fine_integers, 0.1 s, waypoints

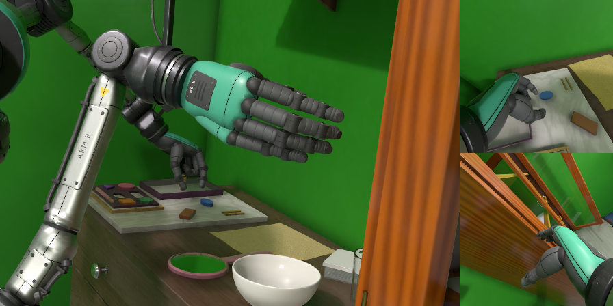R 487 -360 1190, 98 5 -18, 4 -100 -3, 96, tips 15 -12 123, 21 106 124, 4 106 125, -13 107 122, -28 104 102. L 496 576 839, 23 -43 -88, -88 -48 0, 22, tips 15 -21 125, 15 -73 125, 6 -44 74, -10 -41 66, -22 -39 59. Base. Camera 260 -1123 1312, 18 96 -22, 98 -16 10
48707,-36020,118979,-23802,-224,-19740,9600,1493,-1203,12306,2112,10565,12424,394,10633,12532,-1255,10669,12163,-2815,10436,10223,49590,57614,83945,24188,-14403,6184,2239,1497,-2105,12487,1547,-7301,12485,645,-4387,7416,-984,-4054,6565,-2150,-3943,5934,0,0,0

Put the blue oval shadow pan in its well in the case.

48661,-36040,118992,-23785,-231,-19754,9600,1492,-1200,12307,2112,10562,12425,393,10631,12533,-1256,10666,12164,-2815,10434,10224,52779,56448,83130,23175,-15447,6211,2188,1509,-2132,12460,1545,-7296,12483,642,-4320,7381,-989,-4066,6538,-2109,-3957,5900,-9,-48,-10
